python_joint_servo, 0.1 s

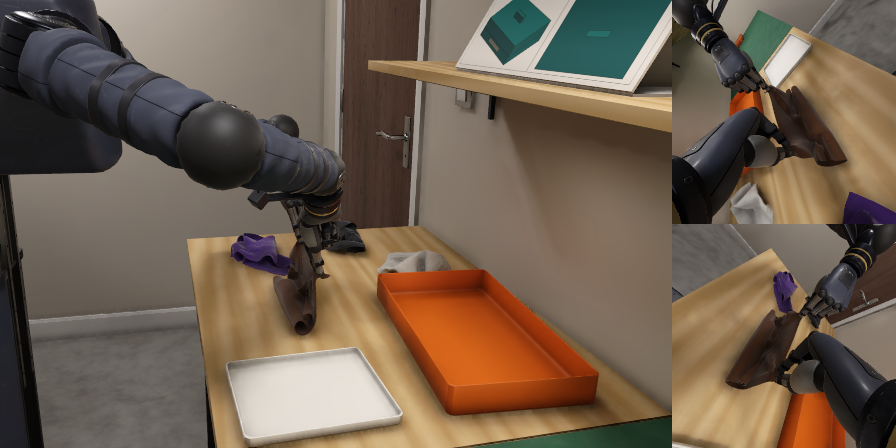R joints 71 49 -96 107 89 -39 -43, 464 -101 117, 17 1 -99, -3 100 1, 0, tips 14 40 125, 16 54 126, 6 45 63, -11 43 56, -22 42 51. L joints 32 36 -45 109 65 -70 -43, 460 84 117, 17 1 -99, -3 100 0, 0, tips 14 -44 125, 16 -57 126, 7 -45 63, -10 -43 56, -22 -42 51. Torso joints 774. Base. Camera 265 -1173 520, 20 94 -28, 98 -20 2
right.servo_j([1.241, 0.849, -1.670, 1.870, 1.551, -0.685, -0.754])
right.gripper.move(0.000)
right.move_thumb(0.014, 0.040, 0.125)
right.move_index(0.016, 0.054, 0.126)
right.move_middle(0.006, 0.045, 0.063)
right.move_ring(-0.011, 0.043, 0.056)
right.move_little(-0.022, 0.042, 0.051)
left.servo_j([0.555, 0.627, -0.781, 1.907, 1.140, -1.224, -0.754])
left.gripper.move(0.000)
left.move_thumb(0.014, -0.044, 0.125)
left.move_index(0.016, -0.057, 0.126)
left.move_middle(0.007, -0.045, 0.063)
left.move_ring(-0.010, -0.043, 0.056)
left.move_little(-0.022, -0.042, 0.051)
torso.move(0.774)
base.move(0.000, 0.000, 0.000)

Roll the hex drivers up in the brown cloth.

right.servo_j([1.241, 0.854, -1.674, 1.885, 1.526, -0.678, -0.735])
right.move_thumb(0.016, 0.053, 0.121)
right.move_index(0.018, 0.040, 0.121)
right.move_middle(0.006, 0.044, 0.063)
right.move_ring(-0.011, 0.043, 0.055)
left.servo_j([0.546, 0.635, -0.780, 1.922, 1.132, -1.216, -0.751])
left.move_thumb(0.018, -0.066, 0.116)
left.move_index(0.021, -0.034, 0.117)
left.move_little(-0.021, -0.041, 0.051)
